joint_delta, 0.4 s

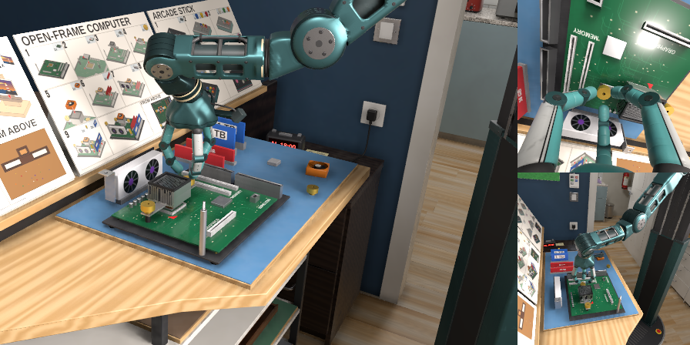R joints 5 38 48 -33 -109 -58, 528 -95 93, 0 0 -100, 66 75 0, 27, tips 0 -21 152, 18 11 152, -20 11 152. Torso joints 825. Base. Camera 478 946 563, -8 -91 -41, -100 5 7

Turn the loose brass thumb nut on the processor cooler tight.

R489462604476490435502t500499501i501501501m500501500 B500500500
